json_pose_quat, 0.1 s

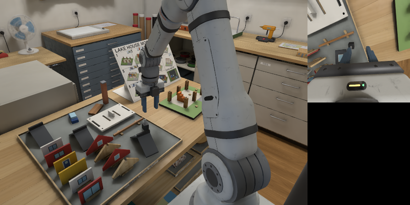R 515 -152 99, 0 -1 -100, -19 -98 1, 46. Base. Camera -56 345 585, 63 -57 -52, -67 -74 1
{"arm": {"position": [0.515, -0.152, 0.099], "rotation": [0.003, 0.995, -0.096, 0.000], "gripper": 0.046}, "base": [0.000, 0.000, 0.000]}

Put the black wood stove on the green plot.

{"arm": {"position": [0.510, -0.121, 0.085], "rotation": [0.001, 0.993, -0.117, -0.003]}}
